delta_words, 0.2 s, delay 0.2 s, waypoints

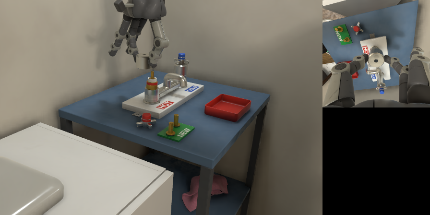R -37 210 870, 0 100 0, -71 0 70, 39, tips 0 -33 176, 30 104 173, 0 30 178, -30 101 174. Base. Camera 369, 2 38 92, 100 -4 0

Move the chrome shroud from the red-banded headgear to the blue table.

R left 29 down 34 near 21 cw 7 close 15t500511497i500504497m500483495r500497501 B500500500
